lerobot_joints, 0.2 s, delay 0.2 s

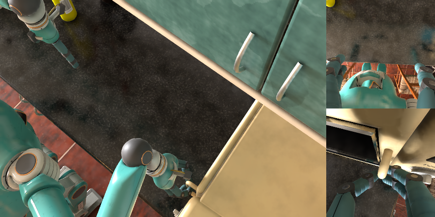R joints 112 134 -69 122 -93 99 -11, 319 -577 1090, 20 -47 -86, -92 -40 1, 2, tips 0 -10 145, 12 9 147, -12 10 146. L joints 156 36 -81 80 -47 101 -8, 367 -60 1199, 0 0 -100, 0 -100 0, 126, tips 0 75 145, 12 -74 147, -12 -74 147. Torso joints 411. Camera 176 -705 2169, 23 28 -93, 64 -76 -7
{"right_j1.pos": 111.5, "right_j2.pos": 134.2, "right_j3.pos": -68.9, "right_j4.pos": 122.4, "right_j5.pos": -93.2, "right_j6.pos": 98.5, "right_j7.pos": -11.5, "right_grip.pos": 2, "right_thumb_x.pos": 0.0, "right_thumb_y.pos": -9.8, "right_thumb_z.pos": 145.4, "right_index_x.pos": 11.5, "right_index_y.pos": 9.0, "right_index_z.pos": 146.6, "right_middle_x.pos": -11.5, "right_middle_y.pos": 10.3, "right_middle_z.pos": 146.1, "left_j1.pos": 155.6, "left_j2.pos": 36.5, "left_j3.pos": -80.6, "left_j4.pos": 80.0, "left_j5.pos": -47.0, "left_j6.pos": 101.1, "left_j7.pos": -8.2, "left_grip.pos": 100, "left_thumb_x.pos": 0.0, "left_thumb_y.pos": 75.1, "left_thumb_z.pos": 145.4, "left_index_x.pos": 11.5, "left_index_y.pos": -74.1, "left_index_z.pos": 146.5, "left_middle_x.pos": -11.5, "left_middle_y.pos": -74.1, "left_middle_z.pos": 146.5, "t1.pos": 410.8}

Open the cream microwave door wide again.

{"right_j1.pos": 111.5, "right_j2.pos": 133.7, "right_j3.pos": -67.7, "right_j4.pos": 124.3, "right_j5.pos": -92.5, "right_j6.pos": 99.7, "right_j7.pos": -9.2, "right_grip.pos": 0, "right_thumb_x.pos": 0.0, "right_thumb_y.pos": 16.6, "right_thumb_z.pos": 128.9, "right_index_x.pos": 11.5, "right_index_y.pos": -11.5, "right_index_z.pos": 135.1, "right_middle_x.pos": -11.5, "right_middle_y.pos": -10.5, "right_middle_z.pos": 135.7, "left_j1.pos": 155.5, "left_j2.pos": 36.9, "left_j3.pos": -80.5, "left_j4.pos": 80.5, "left_j5.pos": -46.9, "left_j6.pos": 101.0, "left_j7.pos": -8.1, "left_grip.pos": 100, "left_thumb_x.pos": 0.0, "left_thumb_y.pos": 75.1, "left_thumb_z.pos": 145.4, "left_index_x.pos": 11.5, "left_index_y.pos": -74.1, "left_index_z.pos": 146.5, "left_middle_x.pos": -11.5, "left_middle_y.pos": -74.1, "left_middle_z.pos": 146.5, "t1.pos": 410.8}
